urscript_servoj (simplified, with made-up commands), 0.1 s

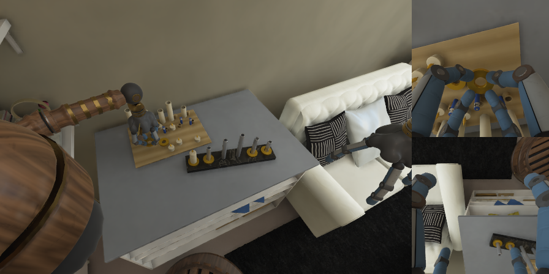R joints 67 98 -93 120 95 -83 -38, 583 -338 279, 2 -1 -100, 0 100 -1, 195, tips 0 -110 179, 109 0 179, 0 109 179, -109 0 179. L joints 85 75 -102 109 71 -84 14, 546 517 77, 0 0 -100, -98 22 0, 35, tips 0 28 176, 30 1 177, 1 -27 176, -27 0 177. Torso joints 386. Base. Head 22 50. Camera 107 30 806, 59 24 -77, 37 -93 0
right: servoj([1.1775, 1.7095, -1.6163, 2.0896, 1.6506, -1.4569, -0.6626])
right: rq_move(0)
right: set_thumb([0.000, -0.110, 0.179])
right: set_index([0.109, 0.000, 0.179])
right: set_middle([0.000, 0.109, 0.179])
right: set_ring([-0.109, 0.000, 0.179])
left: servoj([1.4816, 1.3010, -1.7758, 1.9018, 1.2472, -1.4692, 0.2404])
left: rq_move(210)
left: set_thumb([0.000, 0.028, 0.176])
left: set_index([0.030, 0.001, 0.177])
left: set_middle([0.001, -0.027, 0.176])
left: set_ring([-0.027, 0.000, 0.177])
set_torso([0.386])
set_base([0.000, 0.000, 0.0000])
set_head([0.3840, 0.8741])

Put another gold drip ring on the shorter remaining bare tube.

right: servoj([1.1771, 1.7091, -1.6168, 2.0888, 1.6501, -1.4566, -0.6631])
left: servoj([1.4258, 1.3226, -1.7424, 1.9597, 1.2770, -1.5108, 0.3382])
left: rq_move(229)
left: set_thumb([0.000, 0.022, 0.173])
left: set_index([0.017, 0.000, 0.171])
left: set_middle([0.000, -0.017, 0.171])
left: set_ring([-0.015, 0.000, 0.171])
set_base([0.000, 0.000, 0.0004])
